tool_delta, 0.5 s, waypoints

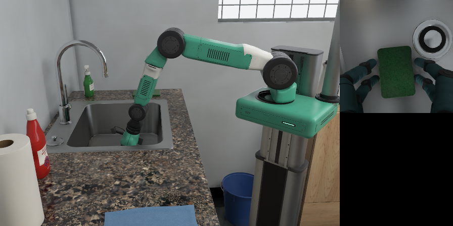R -202 720 1209, -30 95 4, 15 0 99, 71, tips 18 -45 147, 18 42 147, -18 44 147, -18 -43 147. Camera 1489, 0 38 92, 100 0 0

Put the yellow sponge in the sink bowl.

R507500479500500500515t500493499i500509500m500508499r500491499
